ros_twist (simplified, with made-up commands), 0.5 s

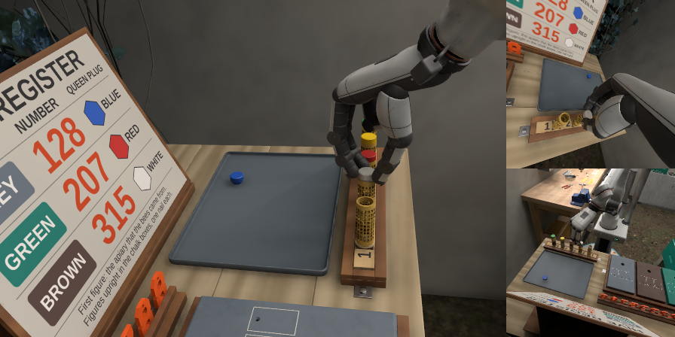R 526 -108 117, 3 -2 -100, 87 -50 3, 16, tips 21 48 176, 33 86 177, 9 85 178, -14 61 79, -31 59 72. Camera 479 542 498, 28 -82 -50, -96 -27 -9

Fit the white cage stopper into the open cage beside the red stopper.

twist: {linear: {x: 0.001, y: 0.000, z: -0.008}, angular: {x: 0.00, y: 0.00, z: 0.00}}
gripper: {position: 0.002}
thumb: {thumb_x: 0.000, thumb_y: -0.005, thumb_z: 0.002}
index: {index_x: 0.002, index_y: 0.002, index_z: 0.000}
middle: {middle_x: 0.001, middle_y: 0.002, middle_z: 0.000}
ring: {ring_x: 0.000, ring_y: 0.000, ring_z: 0.000}
little: {little_x: 0.000, little_y: 0.000, little_z: 0.000}
